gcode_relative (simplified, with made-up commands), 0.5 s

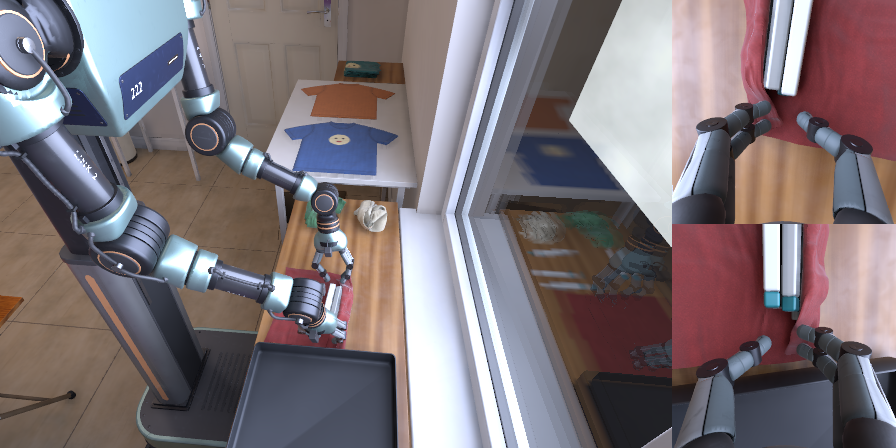R 414 -101 29, 15 29 -94, 99 -5 14, 28, tips 0 -23 146, 12 22 147, -12 22 147. L 421 87 29, 14 -29 -95, -99 0 -15, 28, tips 0 23 145, 12 -22 147, -12 -22 146. Base. Camera 472 -617 846, -5 75 -66, 100 8 1

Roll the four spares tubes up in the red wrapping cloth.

T1 G91 G1 X0.7 Y1.2 Z-9.4 A-1.0 B0.1 C0.0 S27.9
T2 G91 G1 X0.1 Y-0.8 Z-8.7 A0.9 B0.2 C0.0 S27.7
